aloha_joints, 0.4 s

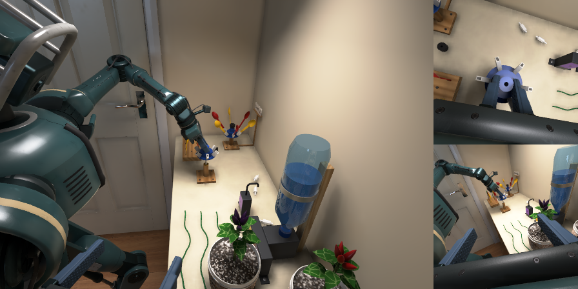R joints -10 37 71 140 -49 93 -21, 239 -285 318, 51 83 -24, 85 -52 2, 110. L joints 119 55 -124 119 73 -56 -120, 498 219 154, 50 -8 -86, -17 -99 0, 22. Torso joints 373. Base. Camera 277 -488 619, 30 80 -52, 94 -33 4
[2.080, 0.952, -2.163, 2.076, 1.279, -0.977, -2.094, 0.20, -0.177, 0.645, 1.238, 2.446, -0.862, 1.623, -0.360, 1.00, 0.373, 0.000, 0.000, 0.000]

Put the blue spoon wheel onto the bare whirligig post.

[2.059, 0.950, -2.169, 2.076, 1.250, -0.964, -2.078, 0.11, -0.177, 0.644, 1.238, 2.446, -0.862, 1.624, -0.360, 1.00, 0.373, 0.000, 0.000, 0.000]
